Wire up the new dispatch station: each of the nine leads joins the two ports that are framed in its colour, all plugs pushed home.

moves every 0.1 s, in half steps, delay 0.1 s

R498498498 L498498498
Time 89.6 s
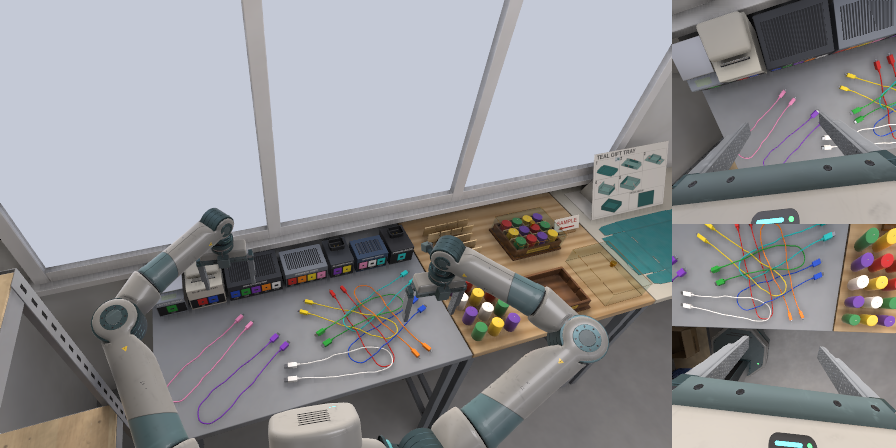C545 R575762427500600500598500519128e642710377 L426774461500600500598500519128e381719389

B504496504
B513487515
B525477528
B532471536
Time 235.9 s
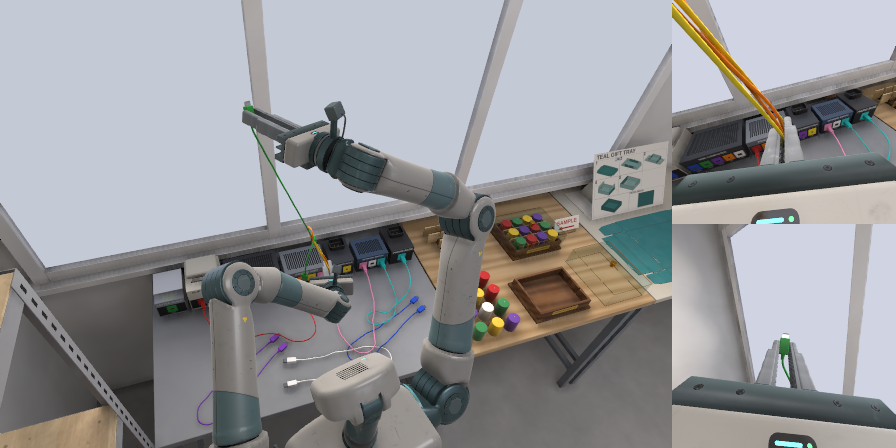C545 R460611443421500561559522577017e578660425 L502775485491541591600499510003e448692397

Le501512506
hold
hold
hold
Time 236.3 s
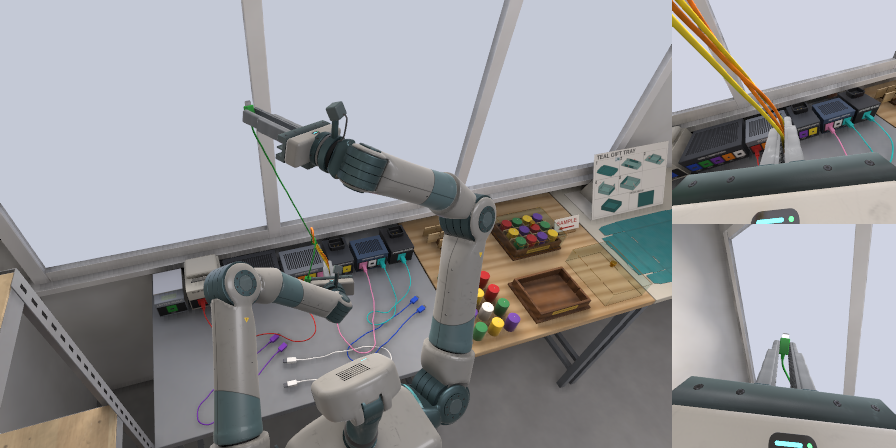C545 R461610443420500561559523578017e578660425 L502776486491540591599500510003e448694399

hold
hold
hold
hold
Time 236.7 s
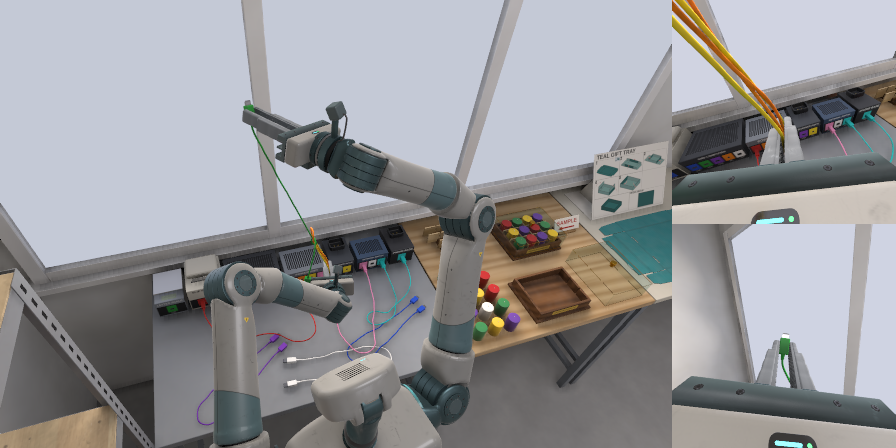C545 R461610443420499561559523578017e578660425 L502776486491541591599500510003e448694399

hold
hold
hold
L499510496500500500508
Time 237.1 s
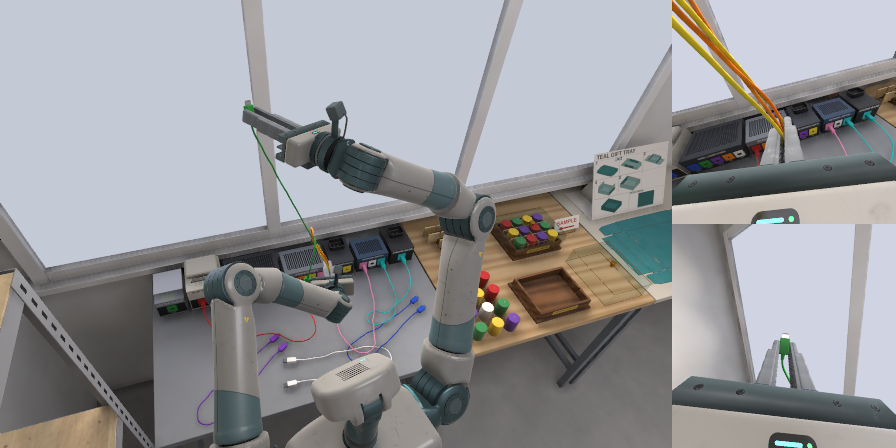C545 R461610443420499561559523578017e578660425 L502776486491541591599500510003e448694399

L499522496
L497542495498498498500e480554525
L495560495499498496500e470576534
L481570491497494491500
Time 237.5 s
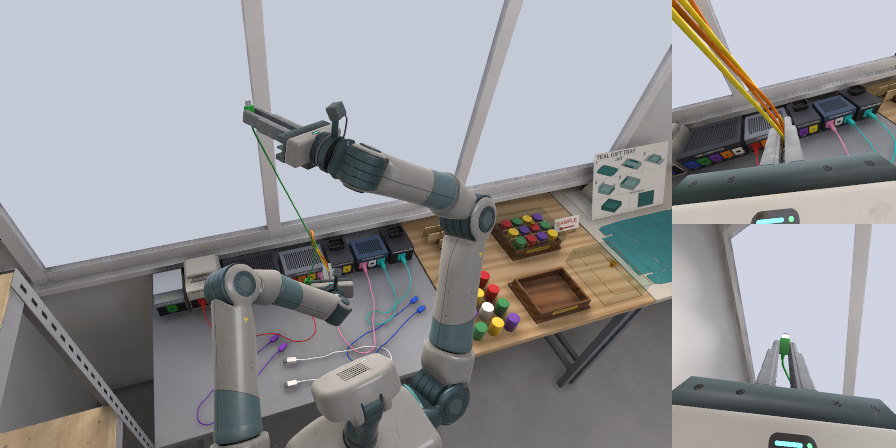C545 R461611443421500561559523577017e578660425 L501781485490541591599500511004e447698400

L468570487496490487500
L451556480494486485500
L437540475495486483500
L427530474495486483500
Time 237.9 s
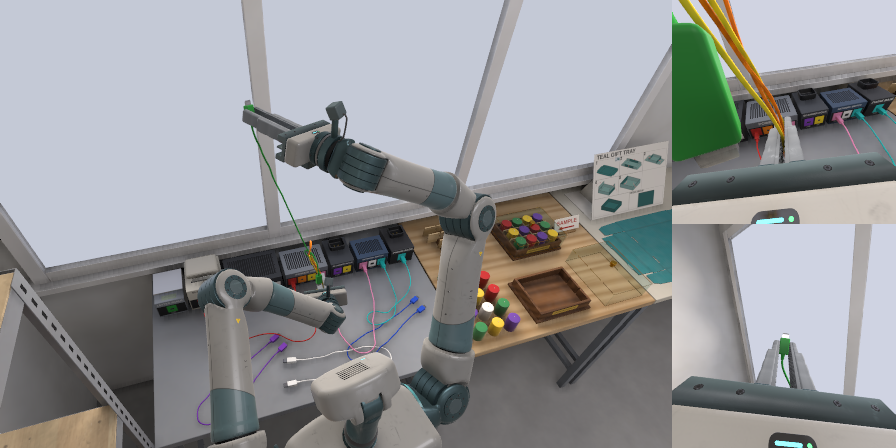C545 R461610443420499561559523578017e578660425 L493793483487544589598491518004e438710404

L425528473497486483500
L429534476497486483500
L433540477497486481500
L439548478497486481500e441540490
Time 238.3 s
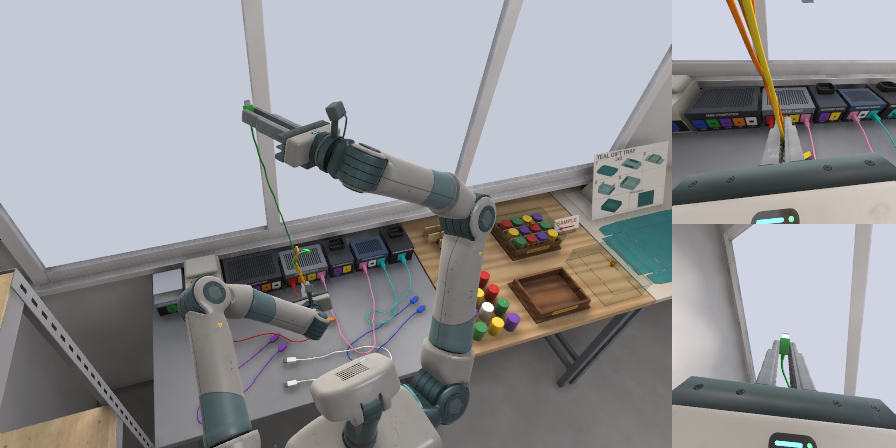C545 R461610443420499561559523578017e578660425 L480799478485548587594480527004e425715402

L443554478499486484500
L446558481499488484500
L450558484499488484500
L452560484499488484500
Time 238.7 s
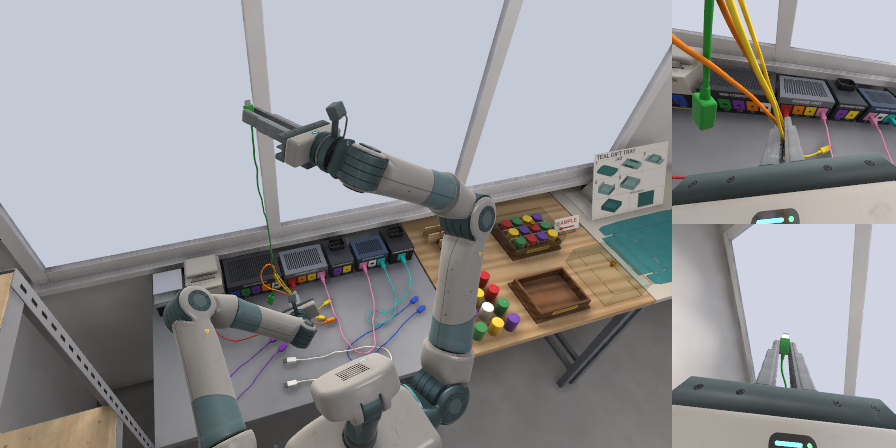C545 R461610443420499561559523578017e578660425 L472808475484550585590472534004e419722401

L456556485501488484500
L466544486500490486500
L475528490
L489514494501498496500
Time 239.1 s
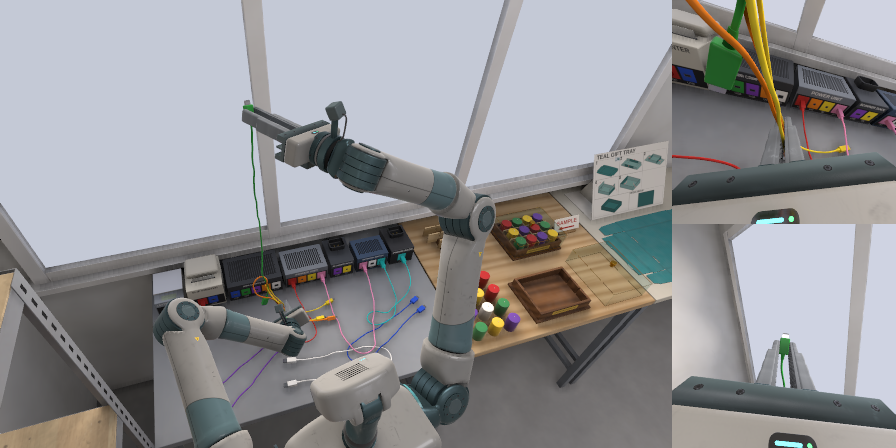C545 R461610443420499561559523578017e578660425 L464818473483552584584463540004e409733398

hold
hold
hold
hold
